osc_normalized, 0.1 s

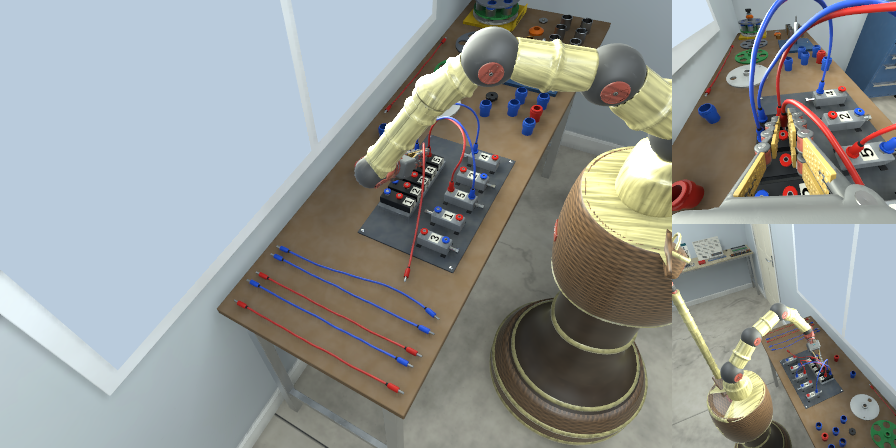R 604 -135 963, -30 -81 -50, -94 34 0, 12. Base. Camera 404 933 2012, 27 -57 -78, -95 -30 -11

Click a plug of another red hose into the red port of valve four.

[0.007, 0.006, -0.016, 0.000, 0.000, 0.000, 1.00, 0.000, 0.000, 0.000]
